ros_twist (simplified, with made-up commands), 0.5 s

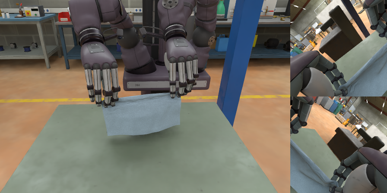R 670 -222 1033, 21 5 -98, 89 41 21, 0, tips 16 32 140, 21 47 141, 4 45 141, -13 43 136, -27 45 121. L 629 -47 1032, 21 5 -98, -98 -3 -21, 0, tips 17 -33 139, 22 -47 141, 4 -45 140, -13 -42 136, -28 -45 121. Camera 1134 -148 1290, -88 3 -47, 4 100 0

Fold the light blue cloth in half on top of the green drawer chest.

right_twist: {linear: {x: -0.131, y: -0.030, z: -0.113}, angular: {x: 0.00, y: -0.06, z: 0.01}}
right_gripper: {position: 0.000}
right_thumb: {thumb_x: 0.000, thumb_y: 0.000, thumb_z: 0.000}
right_index: {index_x: 0.000, index_y: 0.000, index_z: 0.000}
right_middle: {middle_x: 0.000, middle_y: 0.000, middle_z: 0.000}
right_ring: {ring_x: 0.000, ring_y: 0.000, ring_z: 0.000}
right_little: {little_x: 0.000, little_y: 0.000, little_z: 0.000}
left_twist: {linear: {x: -0.130, y: -0.030, z: -0.113}, angular: {x: 0.02, y: -0.06, z: 0.00}}
left_gripper: {position: 0.000}
left_thumb: {thumb_x: 0.000, thumb_y: 0.000, thumb_z: 0.000}
left_index: {index_x: 0.000, index_y: 0.000, index_z: 0.000}
left_middle: {middle_x: 0.000, middle_y: 0.000, middle_z: 0.000}
left_ring: {ring_x: 0.000, ring_y: 0.000, ring_z: 0.000}
left_little: {little_x: 0.000, little_y: 0.000, little_z: 0.000}
